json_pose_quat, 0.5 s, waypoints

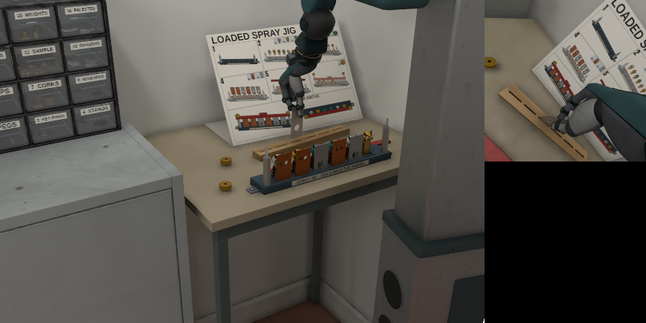R 492 97 99, -18 -15 -97, 92 33 -22, 0, tips 20 33 126, 21 45 119, 5 35 72. Base. Camera -722 516 551, 89 -20 -42, -23 -97 -2
{"arm": {"position": [0.492, 0.097, 0.099], "rotation": [0.035, -0.568, -0.815, 0.113], "gripper": 0.000, "thumb": [0.020, 0.033, 0.126], "index": [0.021, 0.045, 0.119], "middle": [0.005, 0.035, 0.072]}, "base": [0.000, 0.000, 0.000]}

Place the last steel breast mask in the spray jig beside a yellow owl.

{"arm": {"position": [0.458, 0.062, 0.135], "rotation": [0.030, -0.568, -0.813, 0.126], "thumb": [0.021, 0.039, 0.125], "index": [0.020, 0.042, 0.117]}, "base": [0.000, 0.000, -0.001]}
